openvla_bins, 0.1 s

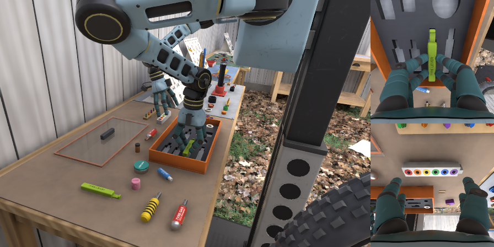R -76 -67 1000, 31 91 28, 30 -37 88, 112, tips 19 -66 131, 19 66 131, -19 66 131, -19 -66 131. L 12 70 735, -8 90 42, 96 19 -22, 11, tips 18 13 131, 19 -14 131, -19 -14 131, -19 13 131. Base. Camera 422, 8 -90 -42

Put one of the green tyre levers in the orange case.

128 128 128 128 128 128 255 128 128 128 128 128 128 128 128 128 128 128 128 128 128 129 128 128 128 0 128 128 128 128 128 128 128 128 128 128 128 128 128 128 128
